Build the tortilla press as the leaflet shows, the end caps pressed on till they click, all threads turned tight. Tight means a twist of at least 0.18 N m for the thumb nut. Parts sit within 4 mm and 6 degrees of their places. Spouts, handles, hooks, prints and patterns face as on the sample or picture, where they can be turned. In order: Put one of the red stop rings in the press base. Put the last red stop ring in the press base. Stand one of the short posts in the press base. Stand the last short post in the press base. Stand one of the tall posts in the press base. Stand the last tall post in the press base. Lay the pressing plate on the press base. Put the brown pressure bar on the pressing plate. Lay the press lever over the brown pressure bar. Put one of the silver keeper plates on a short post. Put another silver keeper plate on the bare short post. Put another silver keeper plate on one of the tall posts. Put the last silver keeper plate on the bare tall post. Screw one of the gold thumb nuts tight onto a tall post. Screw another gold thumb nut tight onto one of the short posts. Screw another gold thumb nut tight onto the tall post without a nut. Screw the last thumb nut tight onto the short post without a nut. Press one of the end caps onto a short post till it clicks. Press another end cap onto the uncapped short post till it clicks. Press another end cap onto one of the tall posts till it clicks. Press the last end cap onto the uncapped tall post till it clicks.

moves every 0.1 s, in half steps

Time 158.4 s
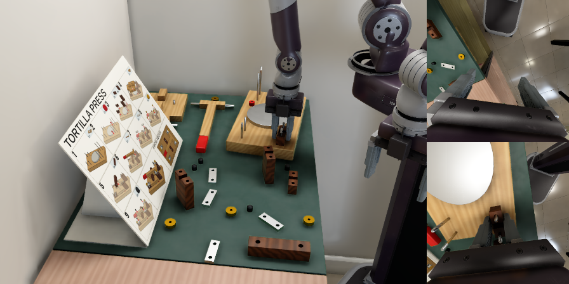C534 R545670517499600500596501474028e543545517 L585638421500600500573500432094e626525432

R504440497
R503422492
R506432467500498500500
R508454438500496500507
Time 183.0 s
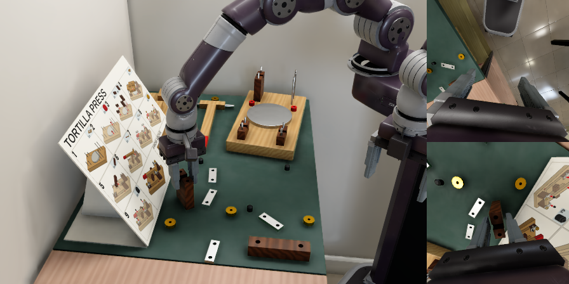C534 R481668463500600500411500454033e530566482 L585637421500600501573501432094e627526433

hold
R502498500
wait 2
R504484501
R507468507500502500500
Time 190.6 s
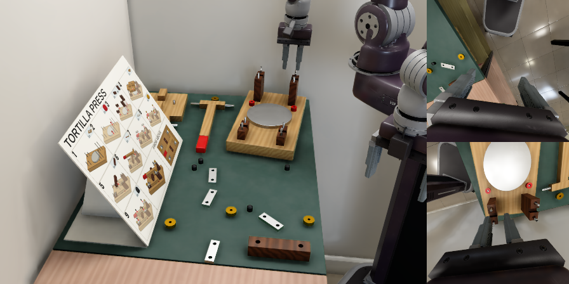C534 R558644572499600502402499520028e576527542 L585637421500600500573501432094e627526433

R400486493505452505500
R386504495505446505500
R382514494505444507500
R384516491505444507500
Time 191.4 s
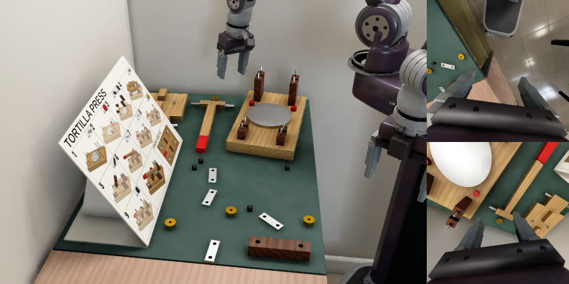C534 R509649569488599506418494443064e553538541 L585637421500600501573501432094e627526433

R386530493507446509500
R388532491507446507500
R388532491509446509500
R388532493509448509500
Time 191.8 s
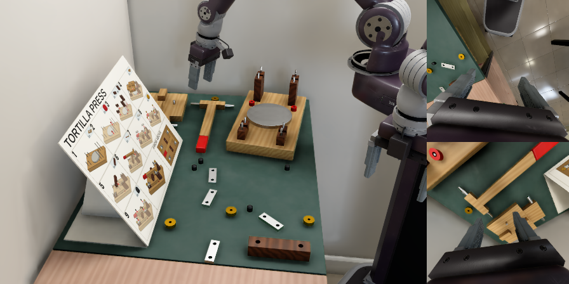C534 R485656568482598506446495416064e541550540 L585637421500600501573501432094e627526433

R390534493509448509500
R390534493510448511500
R394532492510450511500
R404530493507454509500
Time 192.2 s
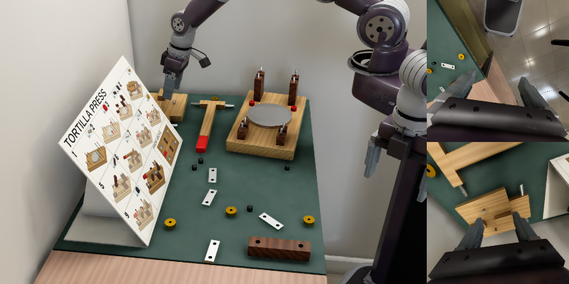C534 R462663567476597504479499402064e530567540 L585637421500600501573501432094e627526433

R428522493505466507500
R455514496503478508500
R480504499
R496500499503496504500
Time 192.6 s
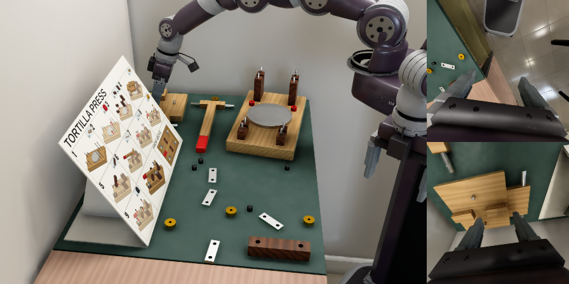C534 R454666566472596502492500400064e526578540 L585637421500600501573501432094e628526433

R502498500
hold
hold
hold
R502508500
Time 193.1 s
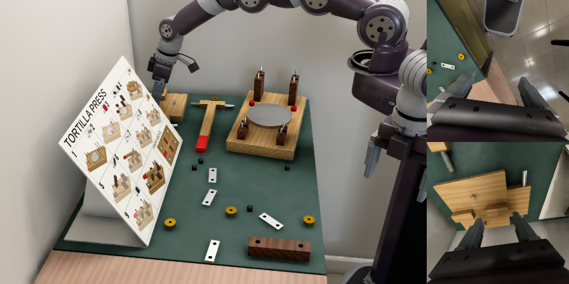C534 R454666566472596503493501400064e526578540 L585637421500600501573501432094e627526433

R504518501
R504530501
R504536501
R504534499
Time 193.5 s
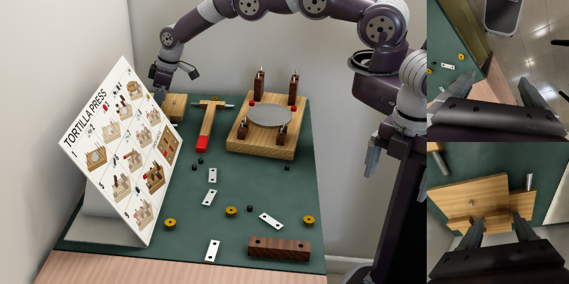C534 R454673566472596503493501400064e526584540 L585637421500600501573501432094e627526433

R502524500
R504512499
hold
hold
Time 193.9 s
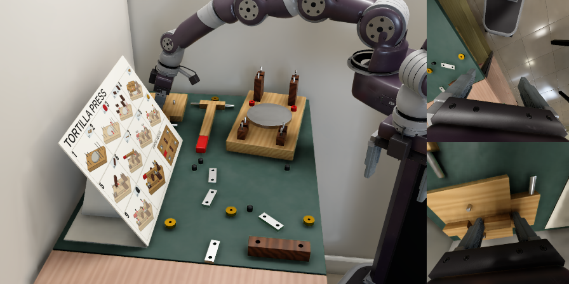C534 R454676566472596503493501400064e526587540 L585637421500600501573501432094e627526433

R502496500
R502496500500500500460
R502498500500500500460
R502496500500500500460
R502496500500500500490
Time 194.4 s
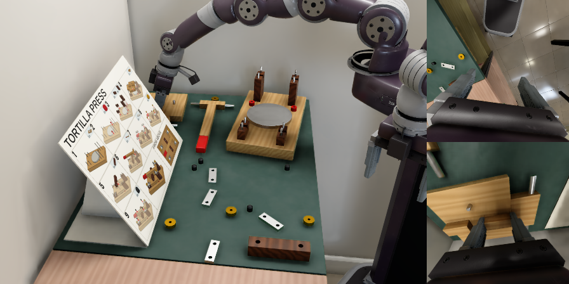C534 R454676566472596503493501400052e526587540 L585637421500600501573501432094e627526433

R502496500500500500490
R502496500500500500490
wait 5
R506484499
R510468497500502502500
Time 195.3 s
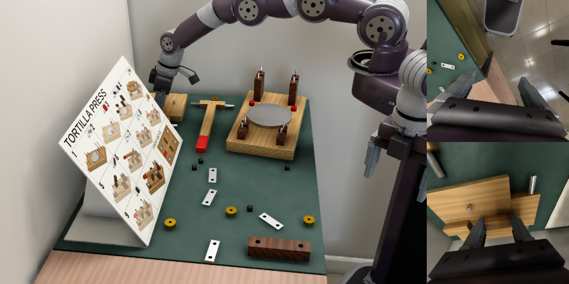C534 R454675566472596503492501400052e526586540 L585638421500600501573501432094e627526433

R523446489500504502500
R543434476500510502500
R562438465501516504500
R576454462501522504500
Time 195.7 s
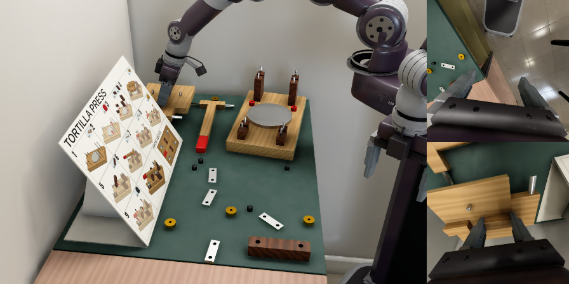C534 R461665562470595505486501401052e530568537 L585637421500600500573500432094e628526433

R580464461501526506500
R580466463501526508500
R580466465503520508500
R580466465503514510500
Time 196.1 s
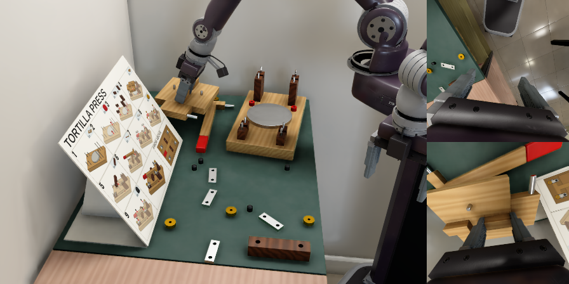C534 R477658554466593512469500405052e538551531 L585638421500600500573500432094e627526433

R580464467504508512500
R583466469503504510500
R583466473503502510500
R583466475503500510500
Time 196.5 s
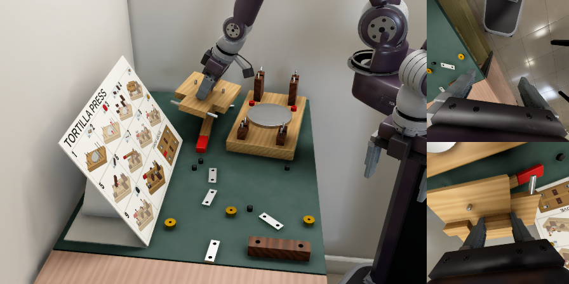C534 R493652548459590515465500406052e549540527 L585638421500600500573500432094e627526433

R586466476503502508500
R586466478503502506500
R586468478503504506500
R586468480
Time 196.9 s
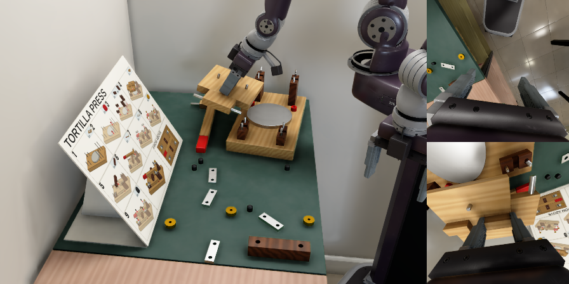C534 R508646543455587517464500407052e561531523 L585637421500600500573500432094e627526433

R586468482502498500500
R586470482499492496500
R577482486494488487500
R565498487493486475500
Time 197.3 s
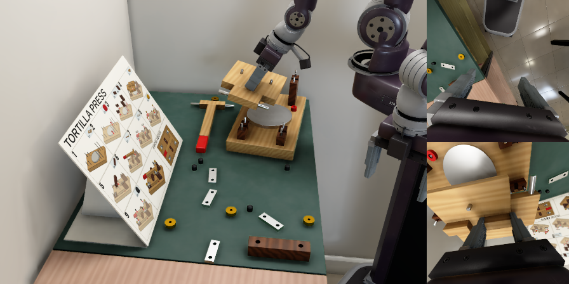C534 R527641539456589514468499405052e573524521 L585637421500600501573501432094e627526433

R557518492492490469500
R550536493492492473500
R532556498496496482500e451536529
R516568500e445556530
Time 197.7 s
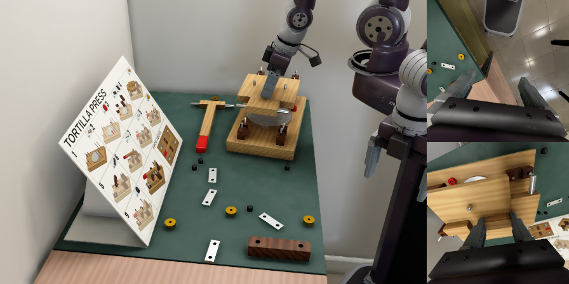C534 R536649537473596507474499404052e566526526 L585637421500600500573501432094e627526433

R508558499e460554519 Le498498500
R506538499
R504514499
R504502499
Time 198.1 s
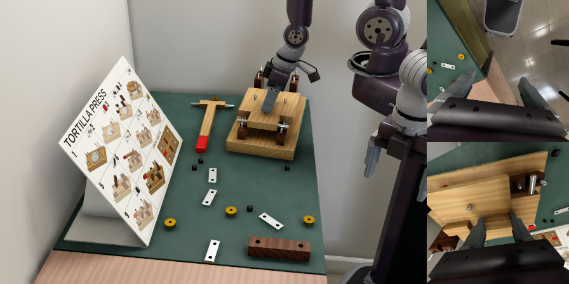C534 R537659537473596507473500404052e560535529 L585637421500600501573501432094e627526433

hold
R502496500502500500500
hold
hold
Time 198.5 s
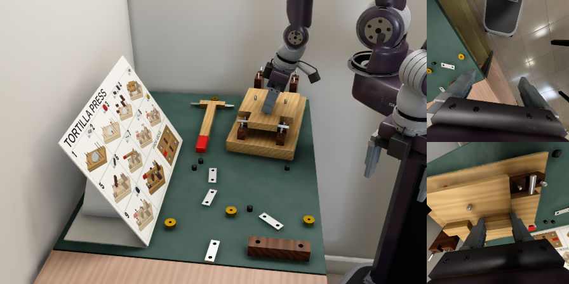C534 R537659537474596508473500404052e560535529 L585637421500600500573501432094e627526433

R502498500
R502502502
R502504502
R504504499
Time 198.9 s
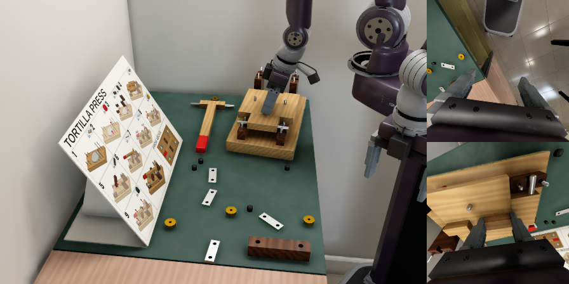C534 R537660538473596508473500404052e559536530 L585637421500600500573501432094e627526433

R504506499
R504508499
R502510500
R502510500
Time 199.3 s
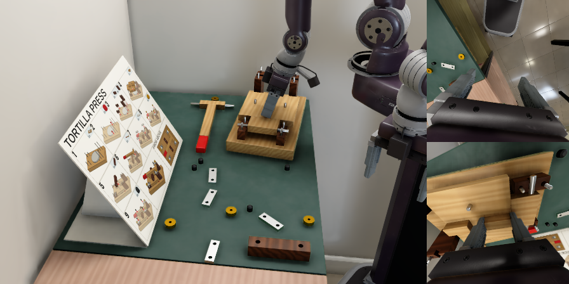C534 R537663538473596508474500404052e557538530 L585637421500600501573501432094e627526433

R504506499
hold
hold
R502496500
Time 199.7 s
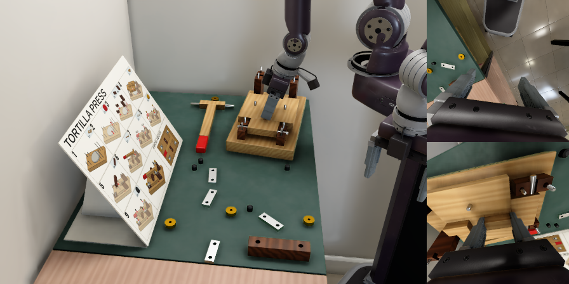C534 R537664538473596508473500404052e556540531 L585637421500600501573501432094e627526433

R502498500500500500510
R502498500500500500505
hold
hold
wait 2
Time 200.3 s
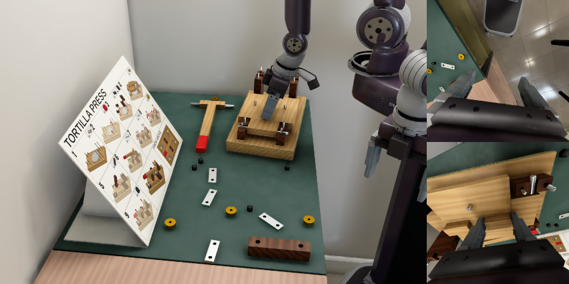C534 R537664538473596508473501404057e556540531 L585637421500600500573501432094e627526433

R502484498
R499468496
R486448486501494506500
R470440472502490512500
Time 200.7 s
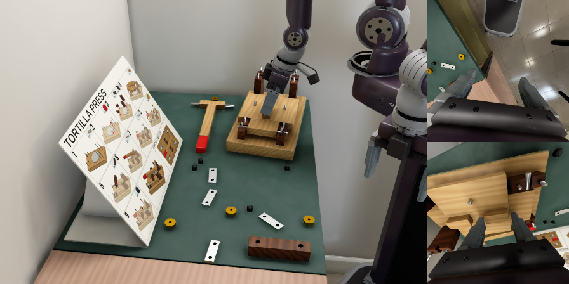C534 R536658536472596508475500403057e560534528 L585637421500600500573500432094e627526433

R451458448504488518500
R439484423504486518486
R441504405501480508500
R452510396497474494500
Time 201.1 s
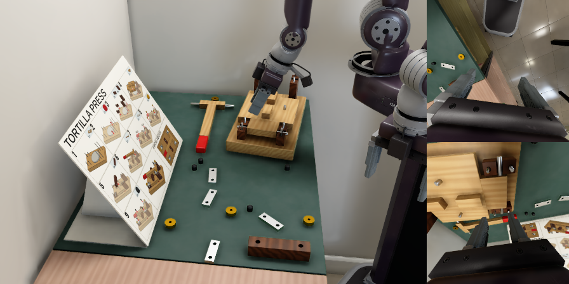C534 R524653522463592507485501401043e559532516 L585637421500600500573501432094e627526433

R469514391497466476500
R483514389497460464500
R493512392499460464500e451506438 Le502500500
R499510399502464471500
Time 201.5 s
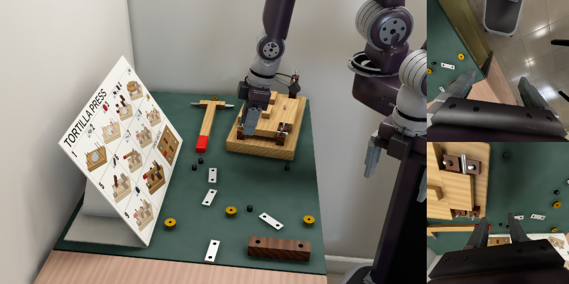C534 R519656501482598498510500401043e550534504 L585638421500600500573500432094e627526433

R504510397505468477500
R509510390505468479500
R515510387502480482500
R515512385500498488500
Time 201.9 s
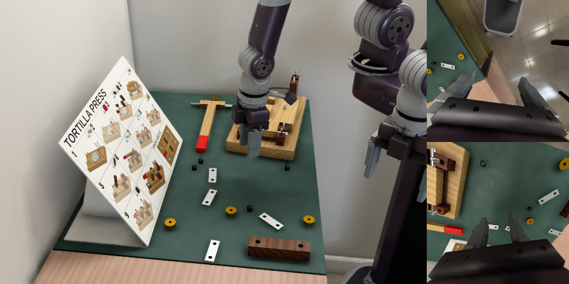C534 R520658479497600500530501405043e547537489 L585638421500600500573501432094e627526433

R515512387499514496500
R519512388498520498500
R523512390498522500500
R525512388498524500500
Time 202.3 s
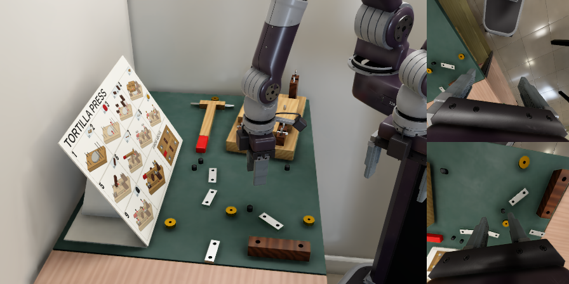C534 R523661456499600501519501402043e550542474 L585637421500600500573500432094e627526433

R527512389498526500500
R529514389496528501500
R530520393496528501500
R529526401498526500500
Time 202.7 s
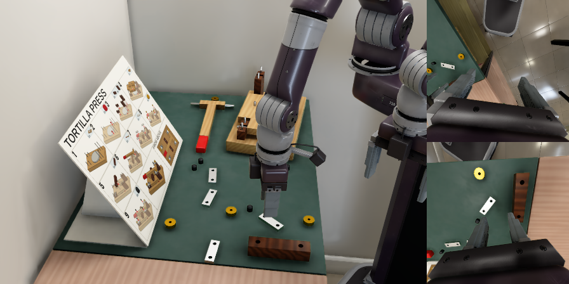C534 R528664433499600500500500400043e554548461 L585637421500600500573501432094e627526433

R528526420498522498500
R521520445498516500500
R512512470498510500500 L502498502
R505504489
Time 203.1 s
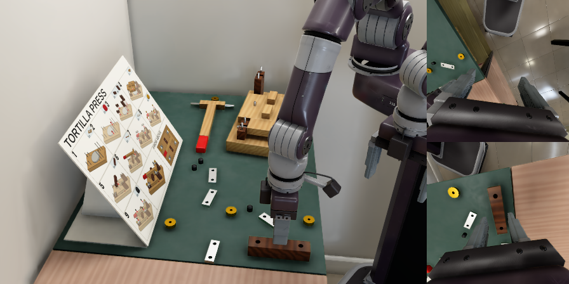C534 R532668420499600500488500401043e557555453 L585638421500600501573501432094e628526433

hold
hold
hold
hold
hold
